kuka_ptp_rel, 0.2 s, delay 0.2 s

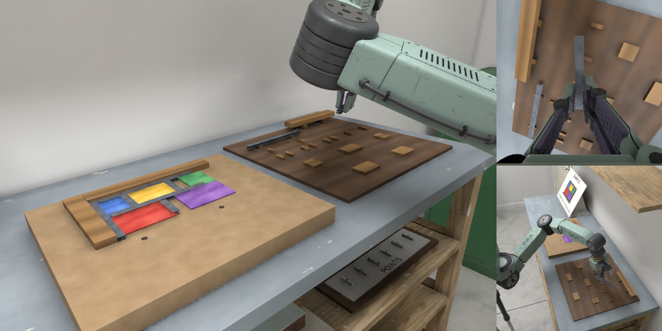R joints -40 111 74 102 75 93 7, 717 -134 106, 18 -5 -98, -94 -30 -16, 11. Torso joints 597. Base. Camera 174 593 313, 73 -57 -39, -62 -78 -3

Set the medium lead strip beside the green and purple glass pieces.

PTP_REL {A1 -6.84, A2 -0.45, A3 -1.78, A4 4.83, A5 1.47, A6 -1.35, A7 -5.18}
GRIP(0.0)
